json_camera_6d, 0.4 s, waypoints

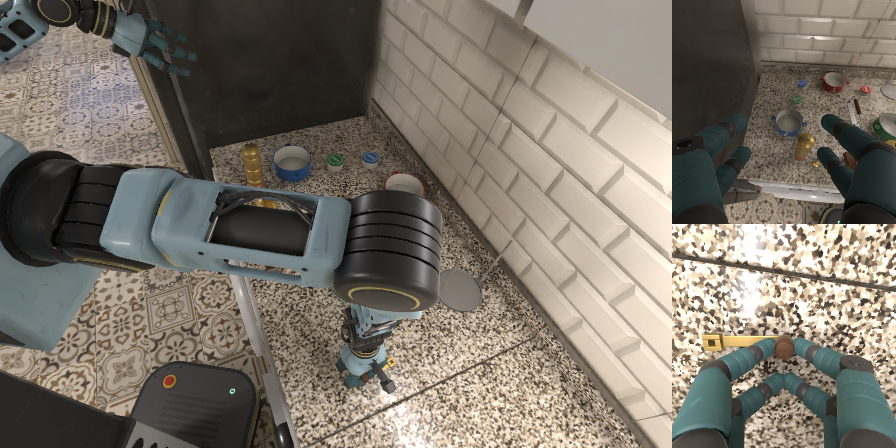R 53 315 757, 0 67 74, -85 39 -35, 12, tips 19 -13 130, 19 14 130, -19 5 127, -19 -6 127. L -334 -369 765, 69 8 72, 46 72 -52, 67, tips 19 42 131, 19 -42 131, -19 -42 131, -19 42 131. Base. Camera 813, 5 -61 -79
{"right": {"position": [0.053, 0.315, 0.757], "rotation": [0.525, 0.630, -0.573, -0.851, 0.389, -0.352], "gripper": 0.012, "thumb": [0.019, -0.013, 0.130], "index": [0.019, 0.014, 0.130], "middle": [-0.019, 0.005, 0.127], "ring": [-0.019, -0.006, 0.127]}, "left": {"position": [-0.334, -0.369, 0.765], "rotation": [0.562, -0.689, -0.457, 0.458, 0.720, -0.522], "gripper": 0.067, "thumb": [0.019, 0.042, 0.131], "index": [0.019, -0.042, 0.131], "middle": [-0.019, -0.042, 0.131], "ring": [-0.019, 0.042, 0.131]}, "base": [0.000, 0.000, 0.000]}

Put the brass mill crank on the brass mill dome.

{"right": {"position": [0.056, 0.309, 0.751], "rotation": [0.554, 0.616, -0.560, -0.833, 0.412, -0.370], "gripper": 0.000, "thumb": [0.019, -0.001, 0.125], "index": [0.019, -0.004, 0.122], "middle": [-0.019, -0.005, 0.122], "ring": [-0.019, 0.004, 0.122]}, "left": {"position": [-0.334, -0.368, 0.765], "rotation": [0.562, -0.689, -0.457, 0.458, 0.720, -0.522], "gripper": 0.068, "thumb": [0.019, 0.042, 0.131], "index": [0.019, -0.042, 0.131], "middle": [-0.019, -0.042, 0.131], "ring": [-0.019, 0.042, 0.131]}, "base": [0.000, 0.000, 0.000]}
